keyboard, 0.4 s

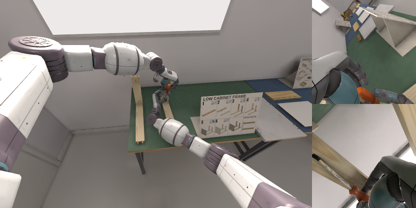R 86 548 674, 77 -40 50, -62 -28 73, 7, tips 22 39 153, 24 77 154, 9 56 79. L 91 499 662, -5 95 30, -99 0 -16, 40, tips 22 -28 153, 34 -89 154, 9 -88 154. Base. Head 2 46. Camera 1538, 0 72 70, 100 0 0

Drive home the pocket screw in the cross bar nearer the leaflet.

R> a1 x7 L> f1 x1 thumb 0 5 0 index 0 1 0 middle 0 -1 0
